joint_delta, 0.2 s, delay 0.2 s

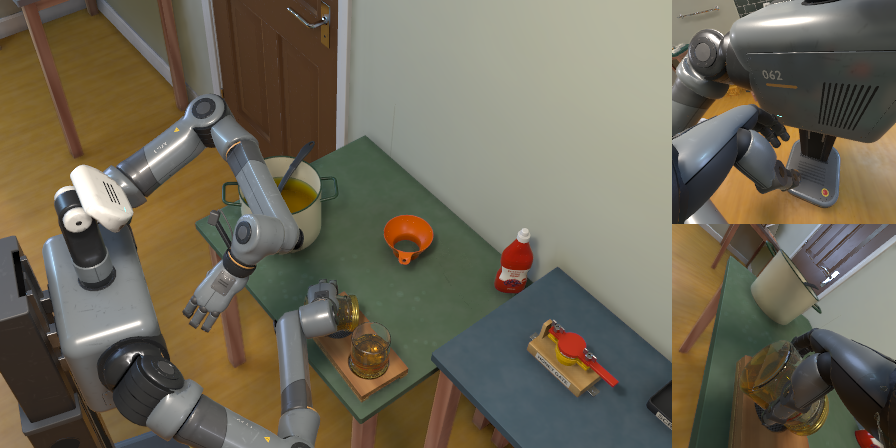R joints 45 46 -69 114 43 -39 6, 511 45 81, 22 11 -97, 28 94 17, 85, tips 15 -3 125, 28 99 125, 6 99 125, -17 96 121. L joints 102 45 -79 112 -37 83 132, 227 -23 355, -15 39 -91, 77 62 14, 46, tips 17 -15 124, 26 -78 125, 6 -78 125, -15 -79 121. Torso joints 607. Base. Camera 121 -970 1644, 25 61 -75, 93 -37 1

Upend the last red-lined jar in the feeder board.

R509508506514510488504485t504544499i498473502m500489500r501492501 L501500500501500499501501t500500500i500500500m500500500r500500500 B500500500
